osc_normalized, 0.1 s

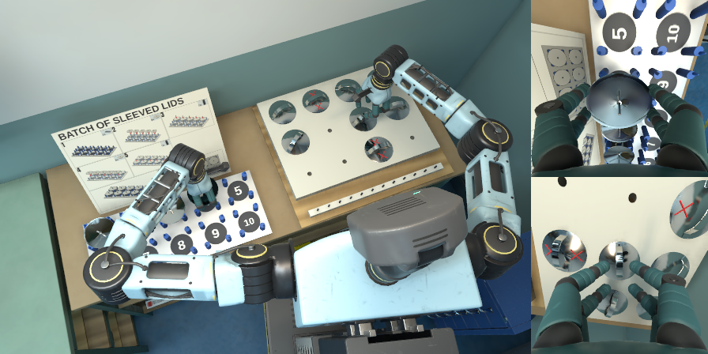R 580 -150 934, -1 4 -100, 90 44 1, 25, tips 19 -20 131, 19 21 131, -19 21 131, -19 -21 131. L 360 364 929, 1 -4 -100, -97 -24 0, 73, tips 19 44 131, 19 -45 131, -19 -47 131, -19 47 131. Base. Camera -45 227 2057, 36 -3 -93, -10 -100 0

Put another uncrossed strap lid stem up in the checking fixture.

[0.000, 0.000, 0.000, 0.000, 0.000, 0.000, 0.56, 0.000, 0.000, 0.000, 0.000, 0.000, 0.000, 0.000, 0.000, 0.000, 0.000, 0.000, 0.000, -0.001, 0.003, -0.002, 0.000, 0.000, 0.000, -0.05, 0.000, 0.000, 0.000, 0.000, 0.000, 0.000, 0.000, 0.000, 0.000, 0.000, 0.000, 0.000, 0.000, 0.000, 0.000]
